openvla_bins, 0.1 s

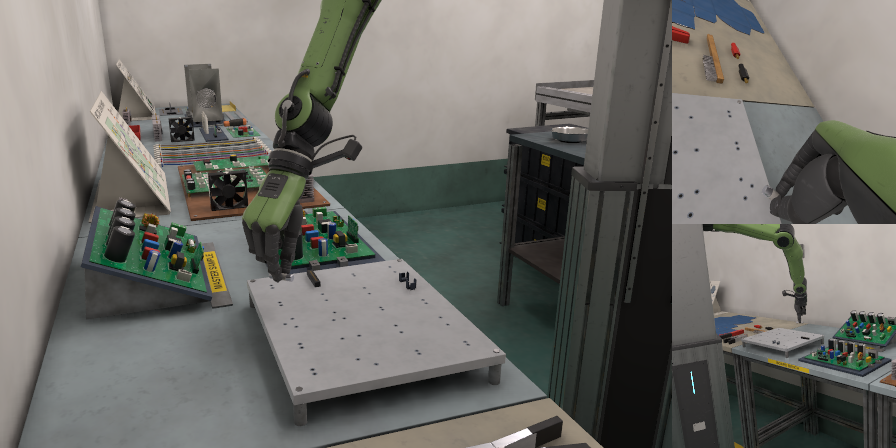R -79 66 863, 3 93 38, -49 34 -80, 0, tips 15 39 124, 16 58 126, 7 45 63, -11 43 56. Base. Camera 414, -2 -94 -33

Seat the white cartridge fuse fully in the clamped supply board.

128 128 128 128 128 128 0 128 128 128 128 128 128 128 128 128 128 128 128 128 128 119
